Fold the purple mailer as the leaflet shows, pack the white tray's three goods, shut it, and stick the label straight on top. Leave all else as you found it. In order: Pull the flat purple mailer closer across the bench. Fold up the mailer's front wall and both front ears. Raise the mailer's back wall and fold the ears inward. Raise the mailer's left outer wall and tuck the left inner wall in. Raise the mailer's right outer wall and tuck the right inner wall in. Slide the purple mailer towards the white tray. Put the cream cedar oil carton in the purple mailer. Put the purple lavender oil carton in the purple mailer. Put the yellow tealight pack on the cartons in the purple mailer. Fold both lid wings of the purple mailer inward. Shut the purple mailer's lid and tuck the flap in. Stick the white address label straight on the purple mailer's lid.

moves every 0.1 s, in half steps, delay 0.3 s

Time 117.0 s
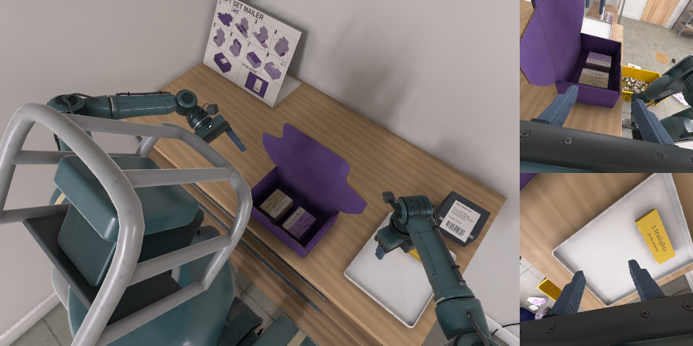C557 R592715332507600493583498555063e578648260 L475700393564550441432500427080e377650392

R570504536494470497500
R533502519
R505500506500496497500
R500500500
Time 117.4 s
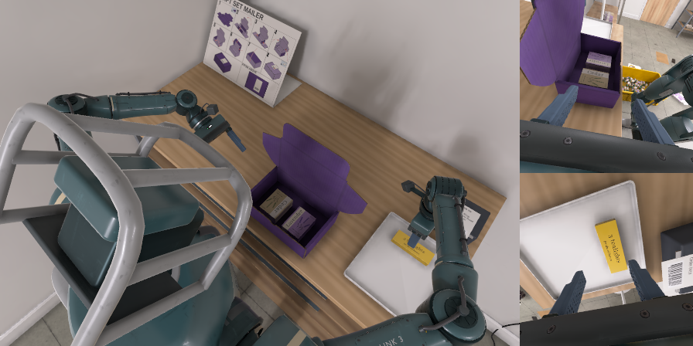C557 R609716340509599490569501573063e574650277 L475700393564550441432500427080e377650392

hold
R499518499e500500500
R497544494
R499562496
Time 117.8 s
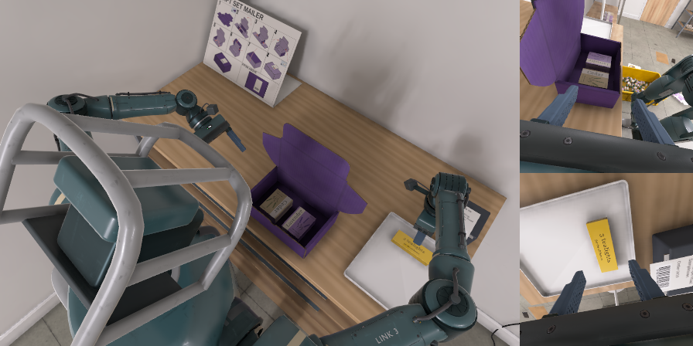C557 R610716340510599491567500574063e574650278 L475700393564550441432500427080e377650392

R499568499
R499564501
R500562500
R500554500
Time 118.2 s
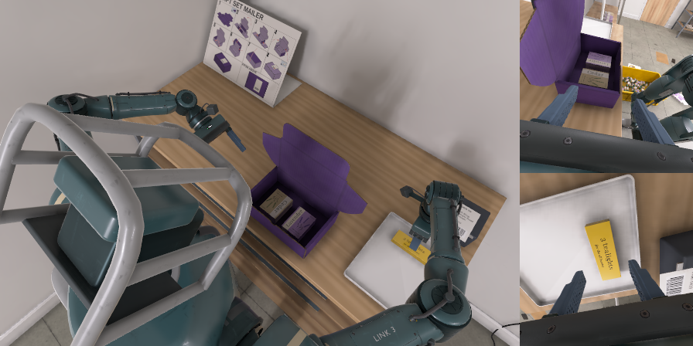C557 R609729340510599491567500574063e572655279 L475700393564550441432500427080e377650392

R500546500
R500530500
hold
hold
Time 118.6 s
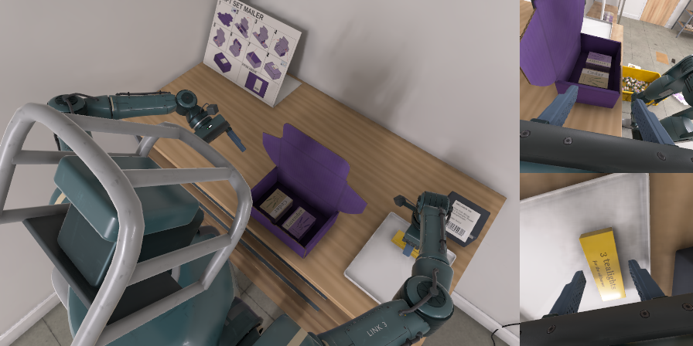C557 R609740340510599490568500574063e569661282 L475700393564550441432500427080e377650392

R500498500500498500495
hold
R500500500500500500495
R500500500500500500495
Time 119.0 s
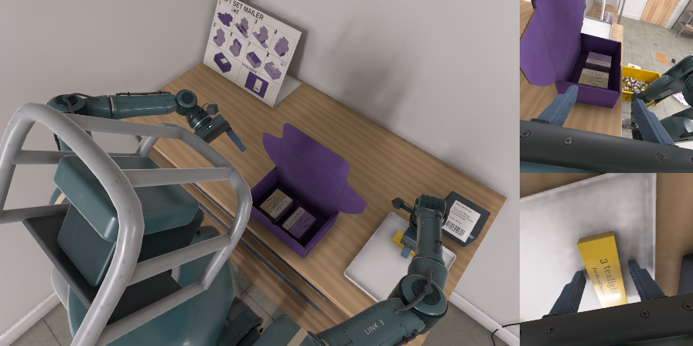C557 R609740340510599491567500574058e569662283 L475700393564550441432500427080e377650392

R500500500500500500495
R500500500500500500495
R500500500500500500495
R500500500500500500495
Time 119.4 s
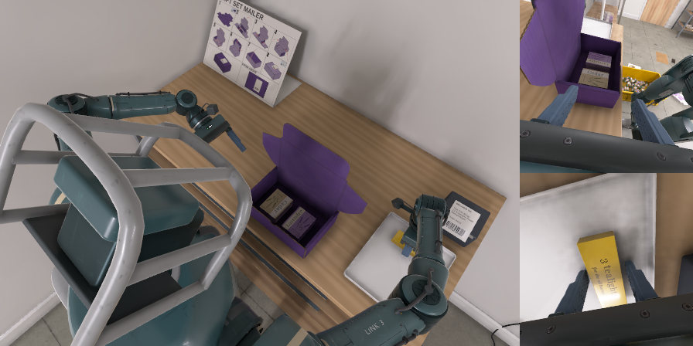C557 R609740340510599491567500574048e569662283 L475700393564550441432500427080e377650392

R500500500500500500495
R500500500500500500495
R500500500500500500495
hold
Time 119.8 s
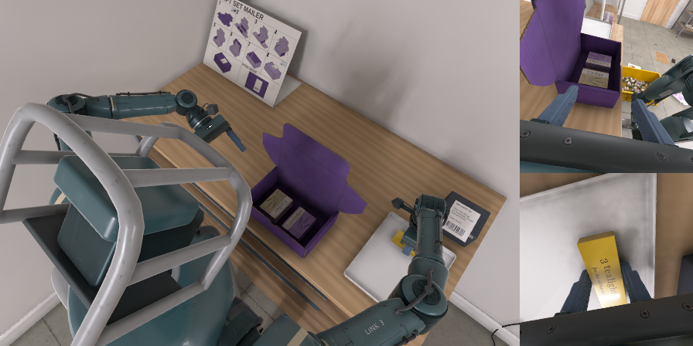C557 R609740340510599491567500574040e569662283 L475700393564550441432500427080e377650392

R500500500500500500495
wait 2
R500478500
R500452500
R501424499e522456480
R499412499e521448478
R490410495
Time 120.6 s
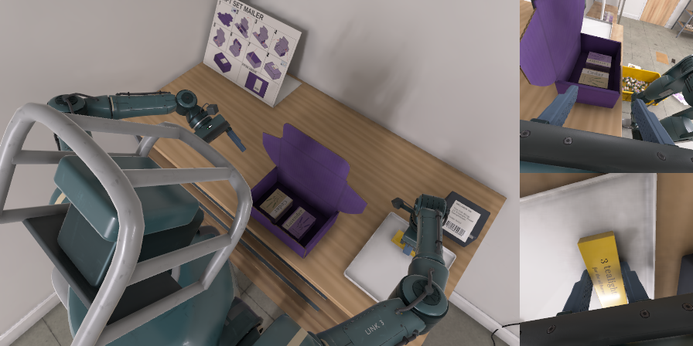C557 R609736340511599491567500574040e570660281 L475700393564550441432500427080e377650392

R475424490
R445454475
R416482461
R398498450
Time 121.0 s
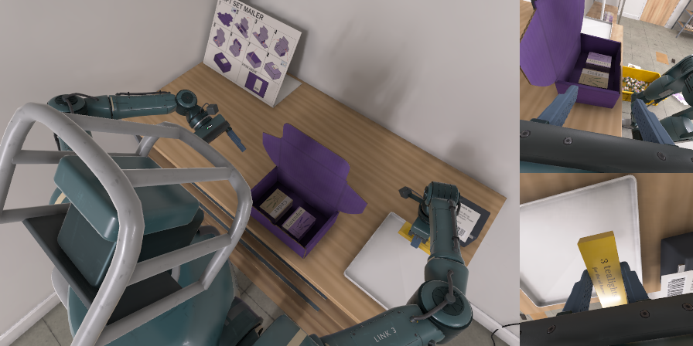C557 R607718339511599491567500574040e575650275 L475700393564550441432500427080e377650392

R392502449500502503500e511494441
R393502454e508490452
R394502461
R395502476
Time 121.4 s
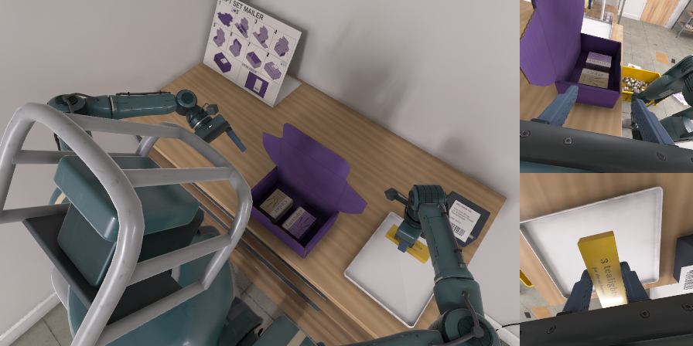C557 R588716329511599491567499574040e578648261 L475700392564550441432500427080e377650392

R400500497
R405502524
R408502548
R412502567
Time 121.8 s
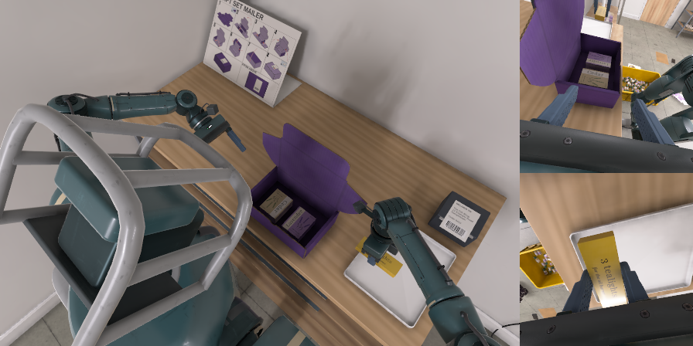C557 R569716324511599491567499574040e579648258 L475700392564550441432500427080e377650392

R416500577e470504600
R417500581
R415500582
R417500581
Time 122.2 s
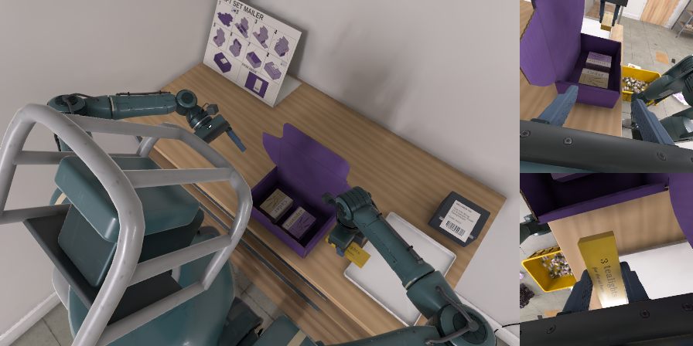C557 R550716335510599490567500574040e575650275 L475700393564550441432500427080e377650392

R417500581
R417500581
R418502580e427504580
R430514569e430504566
